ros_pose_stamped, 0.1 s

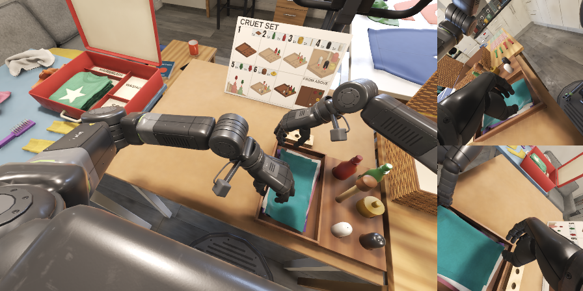R 473 -64 107, -1 -13 -99, 3 99 -13, 24, tips 15 27 124, 21 66 125, 4 66 125, -13 66 122, -27 69 109. L 281 -40 118, 0 -12 -99, 3 99 -12, 24, tips 15 -27 125, 21 -66 126, 4 -66 125, -13 -66 122, -28 -69 110. Base. Head 20 54. Camera 81 25 608, 51 20 -84, 34 -94 -2
right_pose: {position: {x: 0.4731, y: -0.0645, z: 0.1073}, orientation: {x: -0.014, y: -0.998, z: 0.064, w: 0.003}}
right_gripper: {position: 0.0242}
right_thumb: {thumb_x: 0.0152, thumb_y: 0.0271, thumb_z: 0.1239}
right_index: {index_x: 0.0210, index_y: 0.0662, index_z: 0.1250}
right_middle: {middle_x: 0.0042, middle_y: 0.0664, middle_z: 0.1251}
right_ring: {ring_x: -0.0129, ring_y: 0.0664, ring_z: 0.1218}
right_little: {little_x: -0.0274, little_y: 0.0686, little_z: 0.1094}
left_pose: {position: {x: 0.2810, y: -0.0401, z: 0.1178}, orientation: {x: -0.015, y: -0.998, z: 0.061, w: 0.000}}
left_gripper: {position: 0.0238}
left_thumb: {thumb_x: 0.0150, thumb_y: -0.0273, thumb_z: 0.1248}
left_index: {index_x: 0.0211, index_y: -0.0661, index_z: 0.1256}
left_middle: {middle_x: 0.0042, middle_y: -0.0661, middle_z: 0.1253}
left_ring: {ring_x: -0.0128, ring_y: -0.0664, ring_z: 0.1219}
left_little: {little_x: -0.0276, little_y: -0.0687, little_z: 0.1095}
base: {forward: 0.0000, left: 0.0000, turn_left: 0.000}
head: {pan: 0.351, tilt: 0.948}

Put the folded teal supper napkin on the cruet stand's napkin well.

right_pose: {position: {x: 0.4726, y: -0.0515, z: 0.1266}, orientation: {x: -0.014, y: -0.998, z: 0.055, w: 0.002}}
right_gripper: {position: 0.0328}
right_thumb: {thumb_x: 0.0152, thumb_y: 0.0206, thumb_z: 0.1239}
right_index: {index_x: 0.0210, index_y: 0.0727, index_z: 0.1250}
right_middle: {middle_x: 0.0042, middle_y: 0.0729, middle_z: 0.1251}
right_ring: {ring_x: -0.0129, ring_y: 0.0734, ring_z: 0.1218}
right_little: {little_x: -0.0274, little_y: 0.0756, little_z: 0.1094}
left_pose: {position: {x: 0.2778, y: -0.0126, z: 0.1383}, orientation: {x: -0.016, y: -0.999, z: 0.045, w: 0.003}}
left_gripper: {position: 0.0277}
left_thumb: {thumb_x: 0.0150, thumb_y: -0.0233, thumb_z: 0.1248}
left_index: {index_x: 0.0211, index_y: -0.0701, index_z: 0.1256}
left_middle: {middle_x: 0.0042, middle_y: -0.0706, middle_z: 0.1253}
left_ring: {ring_x: -0.0128, ring_y: -0.0709, ring_z: 0.1219}
left_little: {little_x: -0.0276, little_y: -0.0727, little_z: 0.1095}
base: {forward: 0.0001, left: 0.0001, turn_left: 0.000}
head: {pan: 0.348, tilt: 0.948}
